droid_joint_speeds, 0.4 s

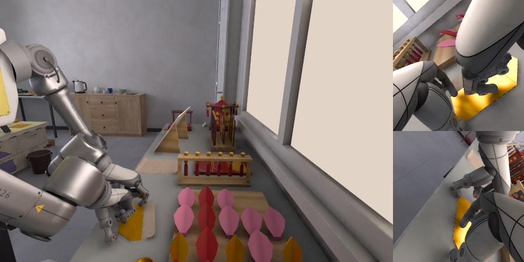R joints 87 27 -126 96 -4 -1 70, 510 71 7, 18 2 -98, -21 98 -2, 26, tips 15 21 122, 17 80 123, 7 47 80, -11 44 72. L joints 9 24 -51 121 -21 -99 76, 482 165 6, 10 5 -99, -90 -42 -11, 28, tips 15 -20 122, 17 -80 124, 7 -47 80, -11 -43 72. Torso joints 717. Base. Camera 833 -303 412, -28 92 -27, 96 29 2

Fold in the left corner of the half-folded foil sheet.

[0.00, 0.00, 0.00, 0.00, 0.00, 0.00, 0.00, 0.74, 0.000, 0.000, 0.000, 0.000, 0.000, 0.000, 0.000, 0.000, 0.000, 0.000, 0.000, 0.000, -0.02, 0.03, -0.15, -0.04, -0.41, 0.08, 0.10, 0.75, 0.000, 0.000, 0.000, 0.000, 0.000, 0.000, 0.000, 0.000, 0.000, 0.000, 0.000, 0.000, 0.000, 0.000, 0.000, 0.000]
